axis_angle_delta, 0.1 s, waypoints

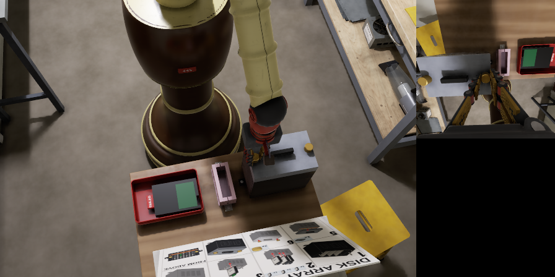R 565 157 217, -1 -1 -100, 4 -100 0, 23. Base. Camera 978 -26 1260, -42 5 -90, 15 99 -2

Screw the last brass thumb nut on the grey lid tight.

position: 0.0 -0.1 0.0; rotation: 0.00 0.00 -1.00 27.0; gripper: 1.8
base: 0.0 -0.1 0.0
